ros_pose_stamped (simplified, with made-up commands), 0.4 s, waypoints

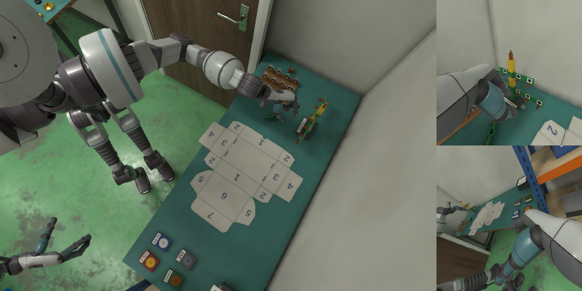R 370 -247 176, -60 67 -44, 80 55 -24, 119, tips 21 -14 152, 30 130 154, 6 130 155. L 353 764 161, 51 12 -85, -5 -98 -17, 17, tips 22 -32 153, 23 -85 155, 9 -54 93. Base. Camera 656 248 1183, -30 16 -94, 47 88 0
right_pose: {position: {x: 0.3695, y: -0.2465, z: 0.1758}, orientation: {x: -0.449, y: -0.721, z: -0.148, w: 0.507}}
right_gripper: {position: 0.1190}
right_thumb: {thumb_x: 0.0213, thumb_y: -0.0136, thumb_z: 0.1519}
right_index: {index_x: 0.0299, index_y: 0.1296, index_z: 0.1536}
right_middle: {middle_x: 0.0058, middle_y: 0.1303, middle_z: 0.1545}
left_pose: {position: {x: 0.3531, y: 0.7636, z: 0.1615}, orientation: {x: -0.961, y: 0.044, z: -0.261, w: 0.076}}
left_gripper: {position: 0.0172}
left_thumb: {thumb_x: 0.0218, thumb_y: -0.0319, thumb_z: 0.1533}
left_index: {index_x: 0.0226, index_y: -0.0845, index_z: 0.1547}
left_middle: {middle_x: 0.0086, middle_y: -0.0545, middle_z: 0.0929}
base: {forward: 0.0000, left: 0.0000, turn_left: 0.000}

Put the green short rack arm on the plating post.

right_pose: {position: {x: 0.3698, y: -0.2466, z: 0.1766}, orientation: {x: -0.448, y: -0.721, z: -0.148, w: 0.506}}
right_thumb: {thumb_x: 0.0212, thumb_y: -0.0135, thumb_z: 0.1519}
right_index: {index_x: 0.0300, index_y: 0.1295, index_z: 0.1536}
right_middle: {middle_x: 0.0057, middle_y: 0.1302, middle_z: 0.1545}
left_pose: {position: {x: 0.3542, y: 0.7725, z: 0.1644}, orientation: {x: -0.929, y: 0.288, z: -0.229, w: 0.027}}
left_gripper: {position: 0.0167}
left_thumb: {thumb_x: 0.0217, thumb_y: -0.0315, thumb_z: 0.1533}
left_index: {index_x: 0.0227, index_y: -0.0841, index_z: 0.1545}
left_middle: {middle_x: 0.0085, middle_y: -0.0546, middle_z: 0.0931}
base: {forward: -0.0001, left: 0.0001, turn_left: 0.000}
